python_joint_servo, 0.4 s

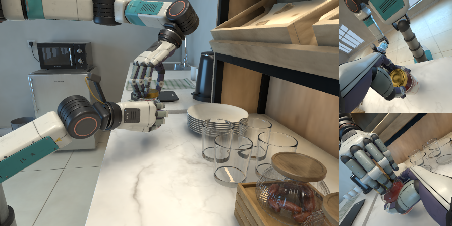R joints 1 10 -20 116 30 -35 63, 487 28 1007, 27 93 -24, 96 -28 -1, 64, tips 14 6 123, 21 85 123, 4 84 123, -13 84 120, -28 80 107. L joints 91 20 -97 71 128 -92 -102, 484 31 1058, -1 2 -100, 88 47 0, 52, tips 16 -15 122, 21 -82 123, 4 -83 123, -13 -75 120, -28 -77 107. Torso joints 493. Camera 460 -606 1204, 13 94 -32, 99 -13 1
right.servo_j([0.013, 0.180, -0.353, 2.029, 0.531, -0.610, 1.091])
right.gripper.move(0.064)
right.move_thumb(0.014, 0.006, 0.123)
right.move_index(0.021, 0.085, 0.123)
right.move_middle(0.004, 0.084, 0.123)
right.move_ring(-0.013, 0.084, 0.120)
right.move_little(-0.028, 0.080, 0.107)
left.servo_j([1.588, 0.355, -1.685, 1.236, 2.227, -1.613, -1.787])
left.gripper.move(0.052)
left.move_thumb(0.016, -0.015, 0.122)
left.move_index(0.021, -0.082, 0.123)
left.move_middle(0.004, -0.083, 0.123)
left.move_ring(-0.013, -0.075, 0.120)
left.move_little(-0.028, -0.077, 0.107)
torso.move(0.493)

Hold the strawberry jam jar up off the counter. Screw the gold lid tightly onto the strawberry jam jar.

right.servo_j([0.014, 0.182, -0.353, 2.030, 0.533, -0.609, 1.091])
right.gripper.move(0.048)
right.move_thumb(0.016, 0.046, 0.112)
right.move_index(0.021, 0.063, 0.121)
right.move_middle(0.004, 0.070, 0.120)
right.move_ring(-0.013, 0.076, 0.119)
left.servo_j([1.606, 0.199, -1.731, 1.109, 2.129, -1.869, -2.218])
left.gripper.move(0.037)
left.move_thumb(0.015, -0.050, 0.110)
left.move_index(0.020, -0.056, 0.120)
left.move_middle(0.005, -0.068, 0.121)
left.move_ring(-0.012, -0.072, 0.119)
